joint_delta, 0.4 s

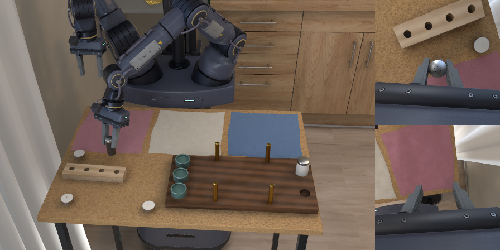R joints -32 -15 -23 125 -30 68 25, 302 -265 215, 13 -1 -99, -10 -100 0, 55. L joints -38 61 6 75 -35 44 36, 506 -173 75, 28 -15 -95, -47 -88 0, 29. Torso joints 571. Base. Camera 1626 215 1026, -79 -9 -61, -9 100 -3

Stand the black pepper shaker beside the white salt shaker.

R500501499501500498500500 L508435540469512600472494 T501 B500500500
